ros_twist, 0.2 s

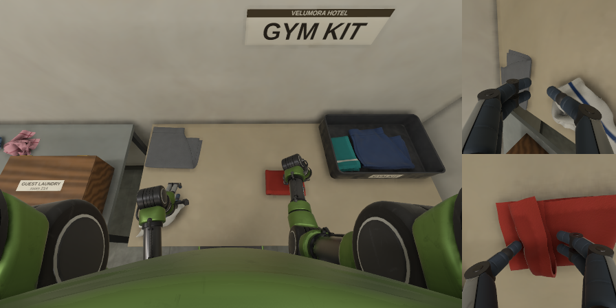R 414 -328 44, 0 2 -100, 0 100 2, 56, tips 0 -37 145, 12 36 146, -12 36 146. L 322 235 182, 61 -7 -79, -79 -1 -61, 25, tips 0 21 145, 12 -20 146, -12 -20 146. Base. Head 0 64. Camera 93 0 1028, 44 0 -90, 0 -100 0

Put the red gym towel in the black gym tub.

right_twist: {linear: {x: 0.002, y: 0.002, z: -0.003}, angular: {x: -0.17, y: -0.04, z: 0.00}}
right_gripper: {position: 0.055}
right_thumb: {thumb_x: 0.000, thumb_y: 0.000, thumb_z: 0.000}
right_index: {index_x: 0.000, index_y: 0.000, index_z: 0.000}
right_middle: {middle_x: 0.000, middle_y: 0.000, middle_z: 0.000}
left_twist: {linear: {x: 0.000, y: 0.000, z: 0.000}, angular: {x: 0.00, y: 0.00, z: 0.00}}
left_gripper: {position: 0.024}
left_thumb: {thumb_x: 0.000, thumb_y: 0.000, thumb_z: 0.000}
left_index: {index_x: 0.000, index_y: 0.000, index_z: 0.000}
left_middle: {middle_x: 0.000, middle_y: 0.000, middle_z: 0.000}
cmd_vel: {linear: {x: 0.000, y: 0.000}, angular: {z: 0.00}}
head: {pan: 0.00, tilt: 0.00}
